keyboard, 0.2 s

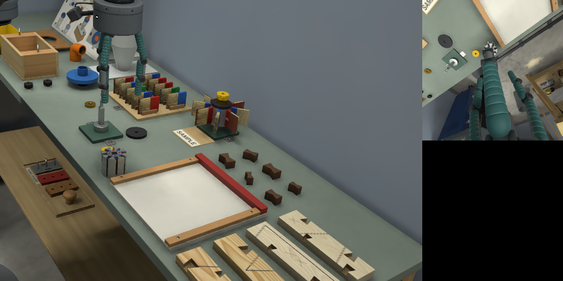R -156 470 1065, 0 100 0, 68 0 -73, 84. Base. Camera 685, 6 47 88, 99 -12 0

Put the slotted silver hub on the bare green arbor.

> f19 w1
